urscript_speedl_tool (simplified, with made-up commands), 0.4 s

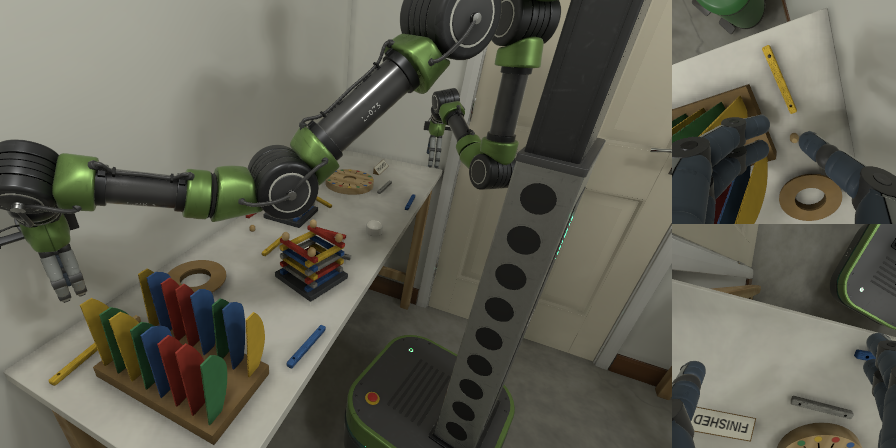R 389 478 1381, 0 100 0, -10 0 -99, 126, tips 0 -75 145, 12 75 147, -12 74 147. L -435 436 510, 2 100 1, -66 0 75, 24, tips 0 21 146, 12 -20 147, -12 -19 147. Base. Camera 1381, 3 50 87, 100 -5 0

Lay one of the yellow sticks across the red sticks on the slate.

right: speedl(in_tool([0.000, 0.000, 0.000, 0.00, 0.00, 0.00]), a=5)
right: rq_move(1)
right: set_thumb([0.000, 0.000, 0.000])
right: set_index([0.000, 0.000, 0.000])
right: set_middle([0.000, 0.000, 0.000])
left: speedl(in_tool([0.034, -0.007, 0.217, -0.01, -0.01, -0.78]), a=5)
left: rq_move(207)
left: set_thumb([0.000, 0.000, 0.000])
left: set_index([0.000, 0.000, 0.000])
left: set_middle([0.000, 0.000, 0.000])
set_base([0.000, 0.000, 0.000])
